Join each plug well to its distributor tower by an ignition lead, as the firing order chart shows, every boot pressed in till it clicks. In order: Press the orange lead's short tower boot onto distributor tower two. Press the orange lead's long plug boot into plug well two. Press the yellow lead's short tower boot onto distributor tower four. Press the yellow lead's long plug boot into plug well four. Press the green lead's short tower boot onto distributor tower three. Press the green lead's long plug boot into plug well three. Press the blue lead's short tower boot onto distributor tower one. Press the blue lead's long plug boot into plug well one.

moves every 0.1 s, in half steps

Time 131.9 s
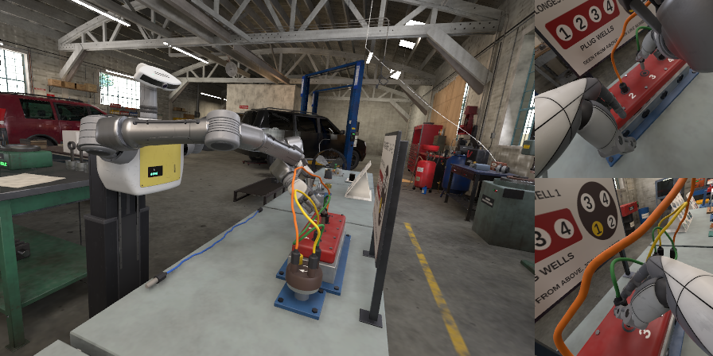C511 R556570477574567494493499400001t517538633i518563635m507548568r489547560e466505448 L540568529482598488425494566023t514477634i516422635m507453580r489456571e484517629

Rt504528488
R496498495t504528488
Rt504528488
Rt504528488
Rt504528488
Rt504528488
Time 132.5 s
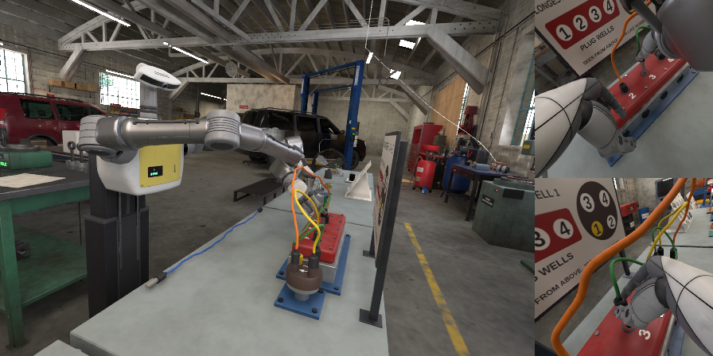C511 R555570476574567494493499400002t517538633i518564635m507548568r489547560e466505447 L540568529482598488425494566023t514477634i516422635m507453580r489456571e484517629

Rt504528488
Rt504528488
Rt504528488
R496500500501500502500t504529487
R496504501t504529487
R496506501503500501500t505529487i505470485
R496506501t505529487
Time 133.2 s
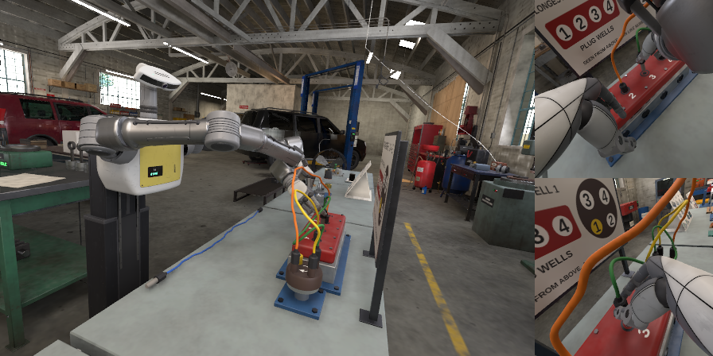C511 R555571477573568495493500400004t516536633i518564635m507548568r489547560e466506448 L540568529482598488425494566023t514477634i516422635m507453580r489456571e484517629

R496506500501500502500t504530487
R496508500t505531487
R496508500t505531487
R497510499t505531487
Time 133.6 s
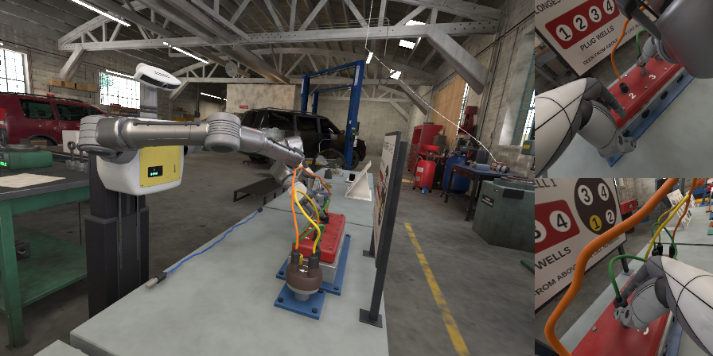C511 R555573477573569495493500400006t516535634i517565635m507548568r489547560e466507448 L540568529482598488425494566023t514477634i516422635m507453580r489456571e484517629

R497510497t505532487
R495510498t505532486i506470485
R496508500t505533486
R497508499t505533486
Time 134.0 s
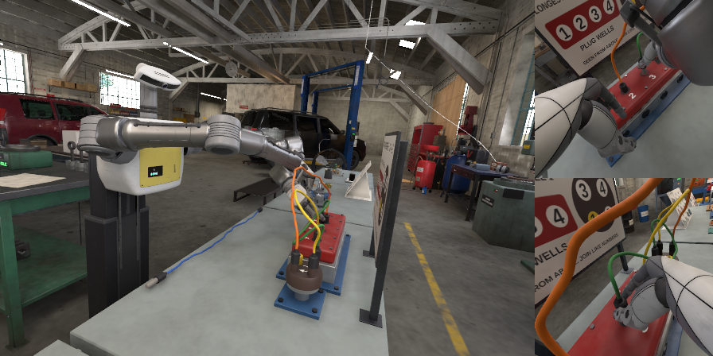C511 R555576477573568495493500400007t516534634i517566635m507548568r489547560e467509448 L540568529482598488425494566023t514477634i516422635m507453580r489456571e484517629

R497508499t505533486
R497510499t505533486
R496510500t505533486
R496512500t505533486
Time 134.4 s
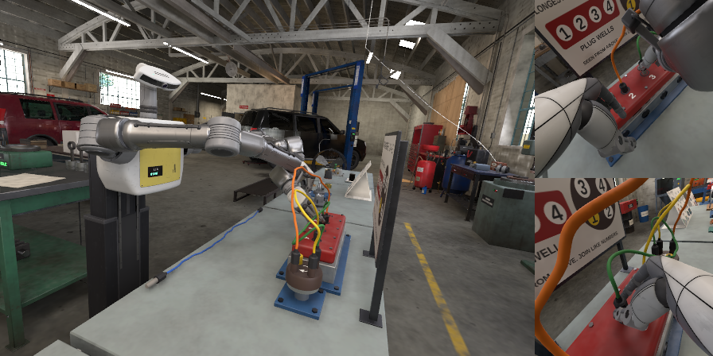C511 R555577477573568495493500400007t516534634i517566635m507548568r489547560e467510449 L540568529482598488425495566023t514477634i516422635m507453580r489456571e484517629

R497516499t505533486
R497520499t505532486
R497522499t505532486
R497518499t505532486 L499498498
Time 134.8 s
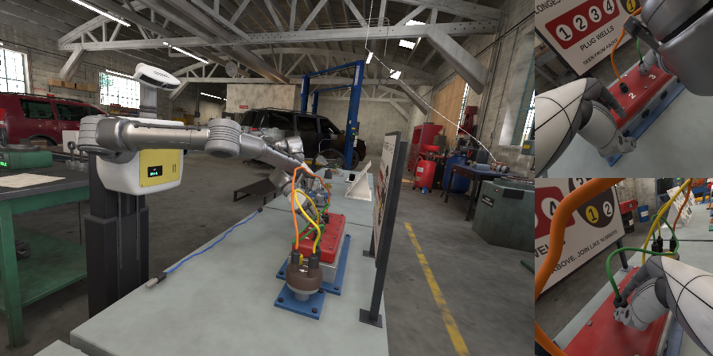C511 R555579477573568495493500400006t516534634i517566635m507548568r489547560e467512449 L540568529482598488425494566023t514477634i516422635m507453580r489456571e484517628

R496520500t505532486
R496524500t505532486
R496528500t504533486
R496530500t504533486
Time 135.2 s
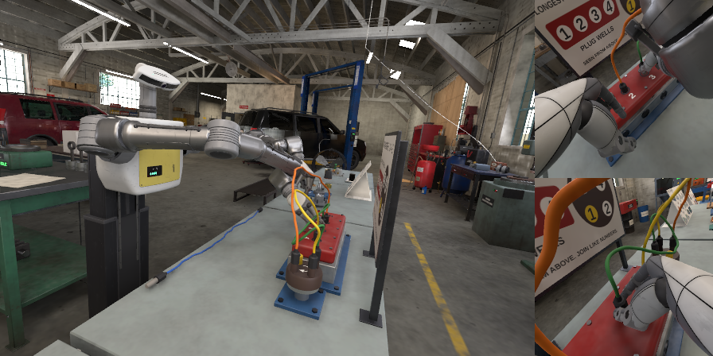C511 R555580477574567495493500400006t516535634i517566635m507548568r489547560e467512449 L540568529482598488425495566023t514477634i516422635m507453580r489456571e484517628

R497534499t503533486
R497534499t503532486
R496524500t504533486
R494524500t504532486
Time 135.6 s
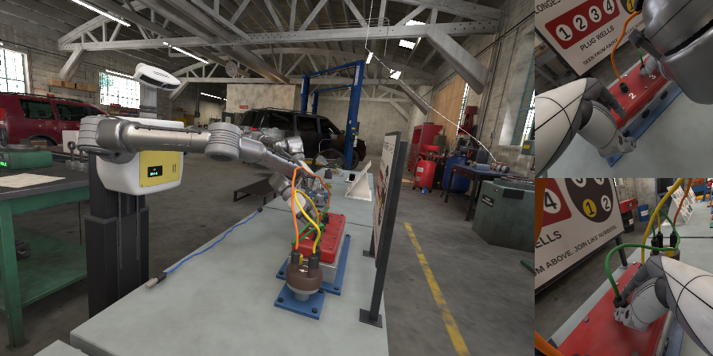C511 R555583477573568495493500400006t516535634i517566635m507548568r489547560e467514450 L540568529482598488425494566023t514477634i516422635m507453580r489456571e484517628

R496528500t504532486
R496532500t503532486
R496536500t503532487
R501500497500500500500t503532487
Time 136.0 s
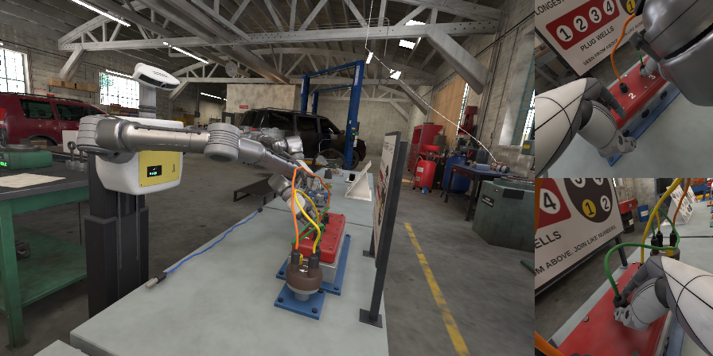C511 R555584477574567495492500400006t516535633i518566635m507548568r489547560e467515450 L540568529482598488425495566023t514477634i516422635m507453580r489456571e485517628

Rt504532487
Rt504533486i505469486
Rt504533486
Rt504533486
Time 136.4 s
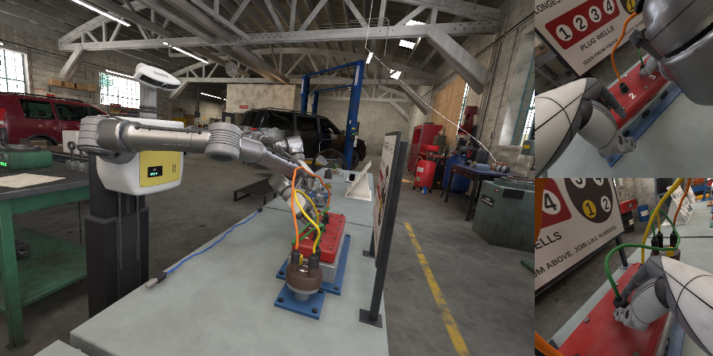C511 R556583477574567495492500400006t516535634i518566635m507548568r489547560e467514450 L540568529482598488425494566023t514477634i516422635m507453580r489456571e484517628

Rt504533486
R497498499t504533486
Rt504533486
Rt504533486
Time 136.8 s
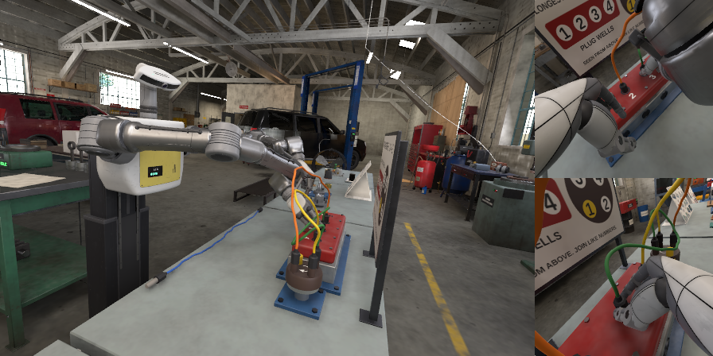C511 R556583477574567495492500400006t516535634i518566635m507548568r489547560e467514450 L540568529482598488425494566023t514477634i516422635m507453580r489456571e484517628

Rt504533486
R496498500t504533486
Rt504533486
R497498499t503533486
Rt503533486
Rt503527490i504474489
R499500498t501510497i501490497
R499504498t500499500i501500500
R499504498i501501500
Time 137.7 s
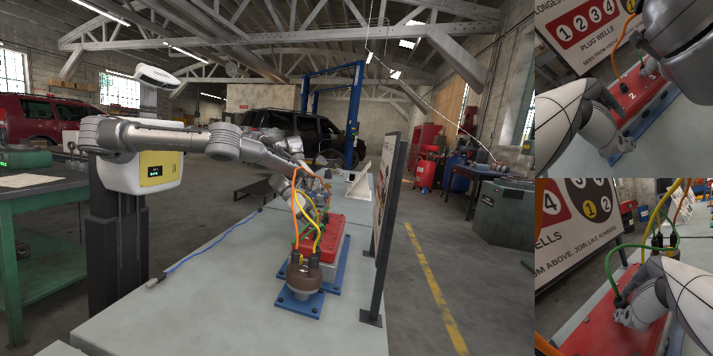C511 R556583477574567495492500400009t516533634i518568635m507548568r489547560e467514450 L540568529482598488425495566023t514477634i516422635m507453580r489456571e484517629

hold
Rt500500499i500501500
Rt500498500i500502500
Rt499493500i500506500m500499503r500499503
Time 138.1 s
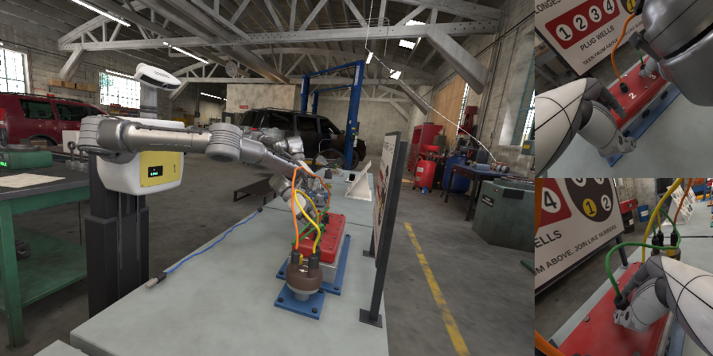C511 R556584477574567495493500400012t515531634i518570635m507548568r489547560e467514450 L540568529482598488425494566023t514477634i516422635m507453580r489456571e484517628

Rt498490500i499509500m500499506r500499505
Rt499493500i499506500m500500506r500499506
Rt500498500m499500507r500499506
Rm499500506r500498505
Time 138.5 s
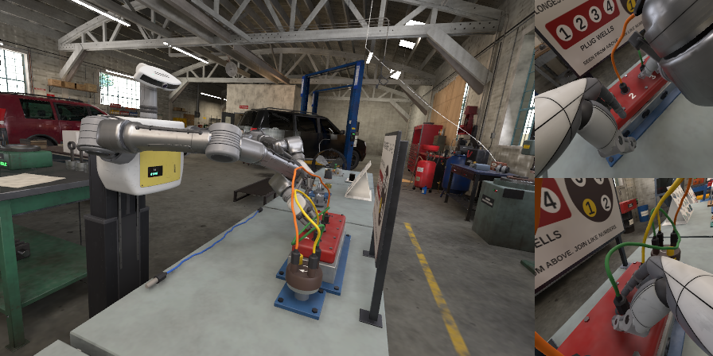C511 R556584477574567495492500400023t514524634i517577635m507547577r489545568e467514450 L540568529482598488425494566023t514477634i516422635m507453580r489456571e484517629

Rr500498504
Rm500500502
hold
Rm500500501
L496498500
R491494499 L491502506501510502500
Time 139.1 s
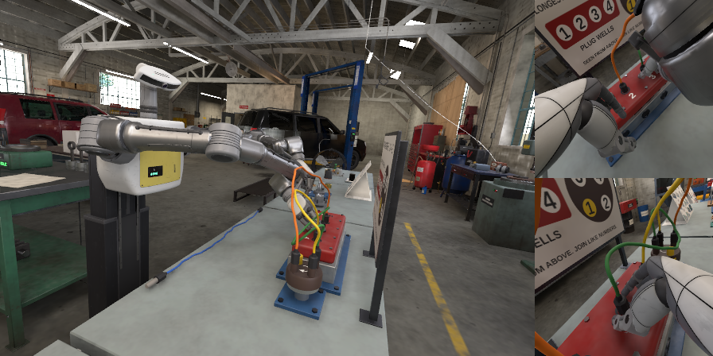C511 R556584477574567495492500400022t514524634i517578635m507547580r489543571e467514450 L540568529482598488426494567023t514477634i516422635m507453580r489456571e484517629

R485488500 L486506514503520503500
R478482500 L483512522504528505500
R472478500 L479514528504534505500
R463470500501498502500 L478516530504536505500
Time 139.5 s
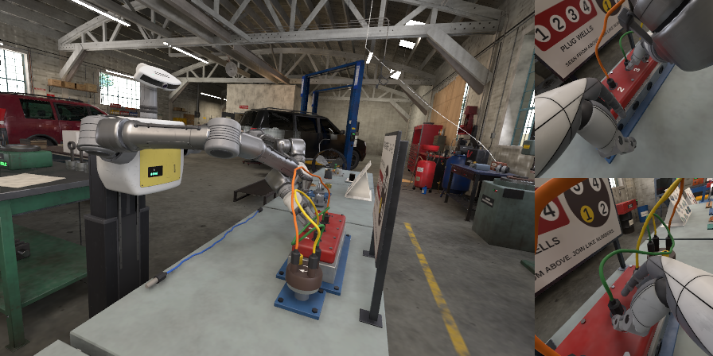C511 R551580477574567495493500400022t514524634i517578635m507547580r489543571e467511448 L536571535477597495442490581023t514477634i516422635m507453580r489456571e483516630

R454464497501496504500 L476516531507536506500
R447462491501492508500 L474516532507536508500
R443462482503490512500 L475516534507536506500
R445468470505488513500 L474516536509536505500
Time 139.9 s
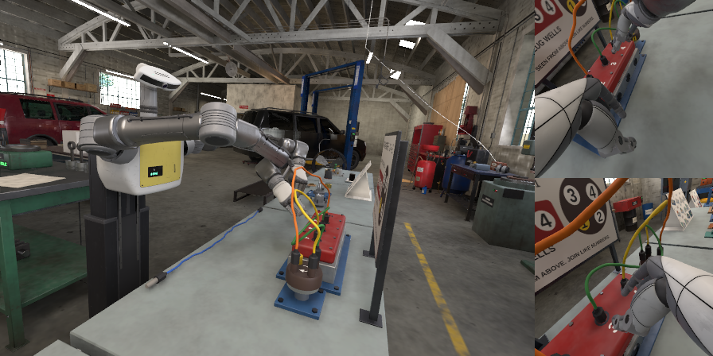C511 R540572474570571501499502400022t514524634i517578635m507547580r489543571e464501438 L531575543473596507467484593023t514477634i516422635m507453580r489456571e482517631

R448476462509486516500 L472516539510536504500
R455484458511484517500 L471516540510536504500
R458488454512484519500 L471516540510536504500
R462492453512486519500 L471518542511536506500
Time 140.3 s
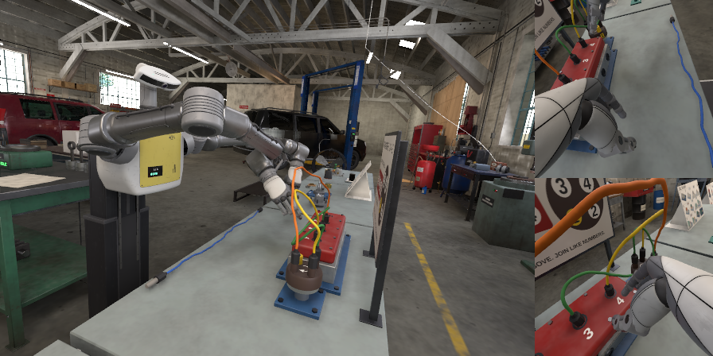C511 R530570466560579514510510401022t514524634i517578635m507547580r489543571e458495421 L525579552474594521494477597023t514477634i516422635m507453580r489456571e482517631

R464494452512486519500 L470520544511536506500
R465496449512486519500 L470522544510536504500
R464496448511486517500 L470522544509536507500
R463496446509484518500 L470522544509536507500
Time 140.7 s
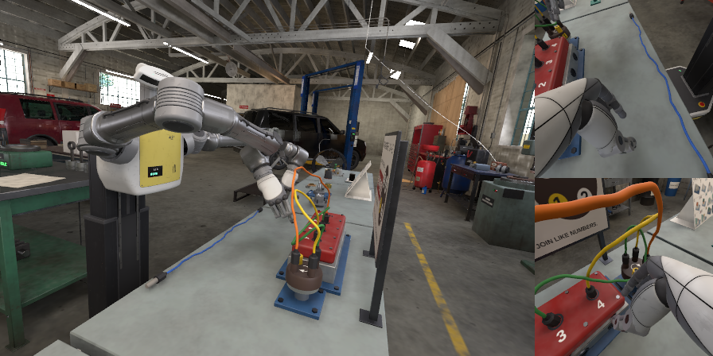C511 R523569455547585526518520404022t514524634i517578635m507547580r489543571e449493404 L519584563477591533521471593023t514477634i516422635m507453580r489456571e481518632

R465498445509484518500 L470524544509536507500e505506496
R467500444509482516500 L470526542507536508500e505506496
R466500442506482515500 L471524542506536509500
R465502439503480514500 L473522541506536510500
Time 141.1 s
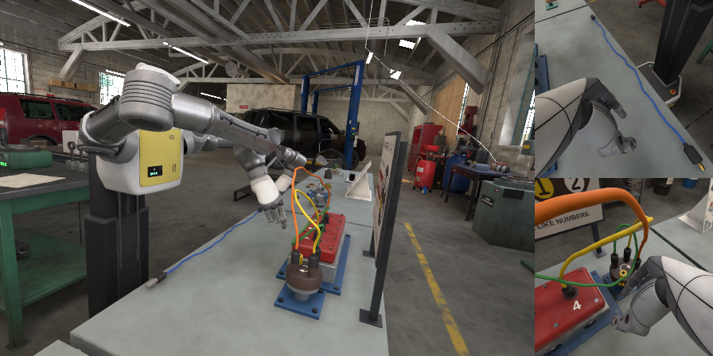C511 R515570443532588535528527408022t514524634i517578635m507547580r489543571e438493390 L514590573482588543547469583023t514477634i516422635m507453580r489456571e480519633

R462500438500478511500 L475520540506536510500
R461502436499478509500 L474520538506534510500
R460504438497478508500 L474516538506534510500
R459504441493476503500 L475512536506536510500
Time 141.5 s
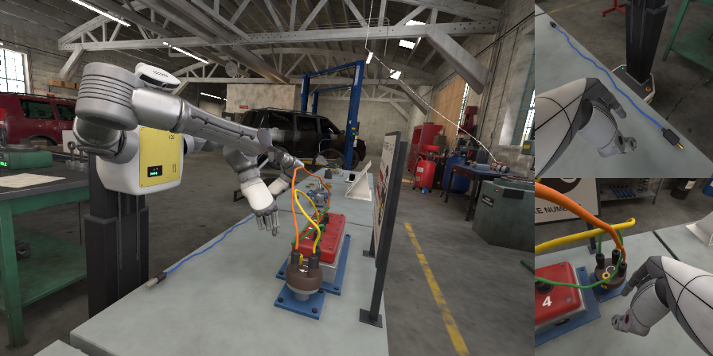C511 R507571430520590538542527413022t514524634i517578635m507547580r489543571e425493379 L509594582488585551570471566023t514477634i516422635m507453580r489456571e480521633

R457506442492476501500 L475510536506536510500
R457506446490478497500 L477508535504534511500
R458504448488480496500 L478506532504534511500
R455504451487480494500 L478506532507534512500
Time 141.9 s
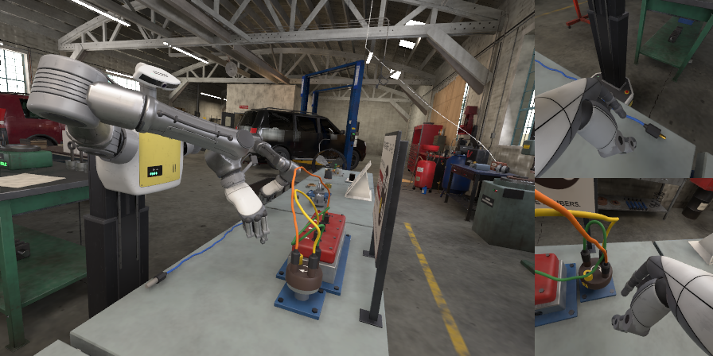C511 R498572418516593533556519420022t514524634i517578635m507547580r489543571e412493371 L505596589495583556587476544023t514477634i516422635m507453580r489456571e480523633

R453506452487480494500 L480504532507536512500
R453508452486482493500 L481502529504536511500
R454506454486482493500 L481502527504534511500e505494496
R450504455488480492500e433494484 L481502527505534513500e511484489
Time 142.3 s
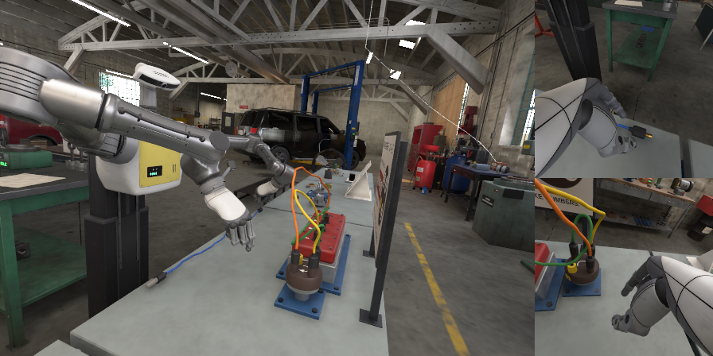C511 R488574408517595526568508428022t514524634i517578635m507547580r489543571e398493366 L501597596503581559597483518023t514477634i516422635m507453580r489456571e479523634

R447506454488480492500 L484502524506534510500e514480486
R445506455487482494500 L485502521506534510500e513478484
R444504456488482496500 L486504519504536511500e515480483
R445502459491482499500 L490506517504536511500e512490487
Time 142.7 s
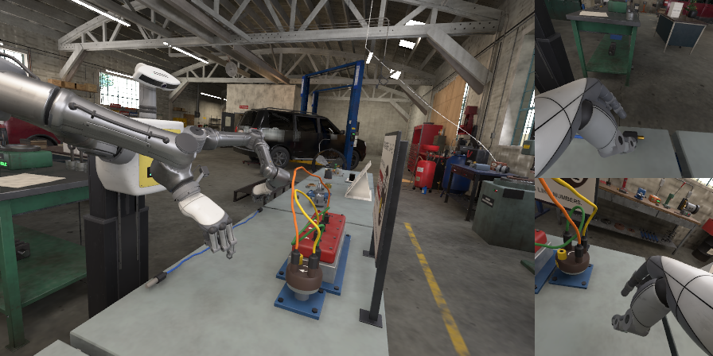C511 R477575398518596520578499438022t514524634i517578635m507547580r489543571e381492363 L499598601512579560599491491023t514477634i516422635m507453580r489456571e482517631

R447502463493484503500 L491506514506534510500e515494483
R453500469495486504500 L492510512506532509500e515494483
R459498473496486506500 L494512507506530509500e518496480
R465500477497488508500 L495516504503522507500e515502483
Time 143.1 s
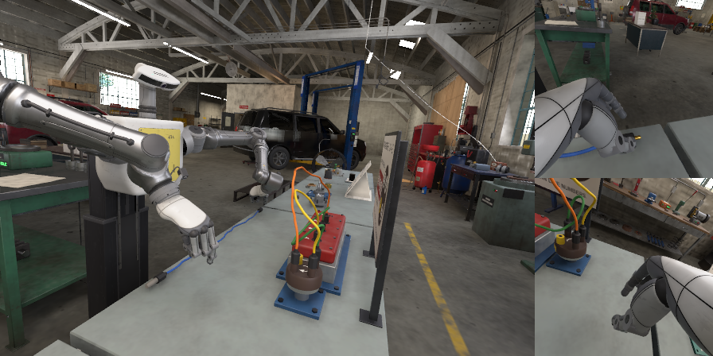C511 R467576391512598518585499447022t514524634i517578635m507547580r489543571e367491363 L498601603521578559595499468023t514477634i516422635m507453580r489456571e484516629

R472500483498490505500 L497516503501512504500e512500487
R484500491 L497510503500506500500e506500493
R493498499 L498502501e504504494
Le503502497
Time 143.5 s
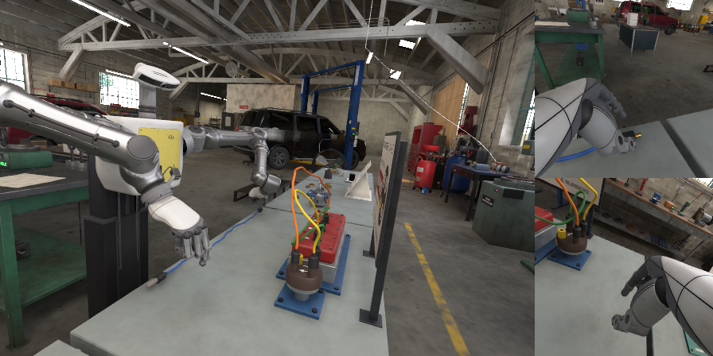C511 R464576389510598517586500450022t514524634i517578635m507547580r489543571e363491363 L498603603522578559593500464023t514477634i516422635m507453580r489456571e485516627

hold
hold
hold
hold
L499498503
